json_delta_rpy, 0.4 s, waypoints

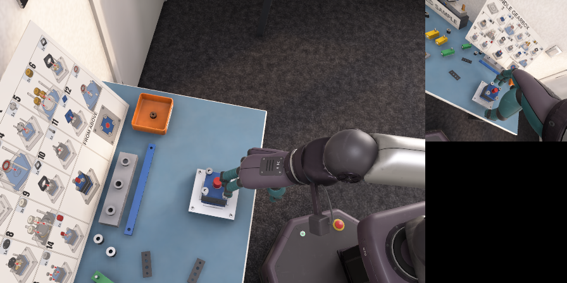R 417 -176 209, 0 0 -100, 91 -42 0, 70, tips 15 4 124, 24 89 125, 6 89 125, -10 40 66, -22 40 60. Base. Camera 584 14 925, -15 -40 -91, -97 24 6

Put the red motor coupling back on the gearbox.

{"done": true}
